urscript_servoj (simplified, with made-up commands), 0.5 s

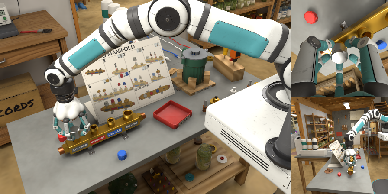R joints -47 64 61 0 55 -136, 531 503 114, 0 0 -100, -100 -5 0, 50, tips 0 -33 147, 32 -10 147, 19 27 146, -19 26 147, -31 -10 147. Torso joints 783. Base. Camera -231 634 783, 70 -41 -59, -53 -85 -4
servoj([-0.8154, 1.1167, 1.0711, 0.0037, 0.9536, -2.3737])
rq_move(175)
set_thumb([0.000, -0.033, 0.147])
set_index([0.032, -0.010, 0.147])
set_middle([0.019, 0.027, 0.146])
set_ring([-0.019, 0.026, 0.147])
set_little([-0.031, -0.010, 0.147])
set_torso([0.783])
set_base([0.000, 0.000, 0.0000])

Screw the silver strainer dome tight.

servoj([-0.8163, 1.1198, 1.0637, -0.0005, 0.9626, -2.9155])
rq_move(216)
set_thumb([0.000, -0.025, 0.147])
set_index([0.021, -0.007, 0.147])
set_middle([0.014, 0.020, 0.147])
set_ring([-0.014, 0.019, 0.147])
set_little([-0.026, -0.008, 0.146])
